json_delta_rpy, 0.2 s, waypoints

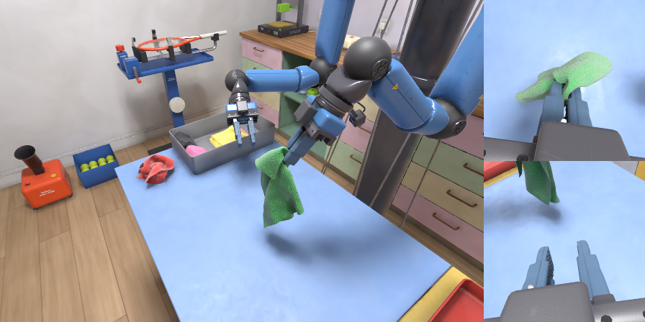R 488 -138 172, 38 78 -49, 90 -43 0, 29. L 525 83 269, 48 -23 -85, -43 -90 0, 8. Base. Camera 850 402 607, -42 -66 -62, -83 56 -3

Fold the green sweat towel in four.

{"right": {"position": {"x": -0.8, "y": 9.9, "z": 1.1}, "rotation": {"roll": 2.6, "pitch": -1.1, "yaw": -0.5}}, "left": {"position": {"x": 1.2, "y": -1.2, "z": 3.5}, "rotation": {"roll": 0.1, "pitch": -0.5, "yaw": 2.1}, "grip": 0.04}}
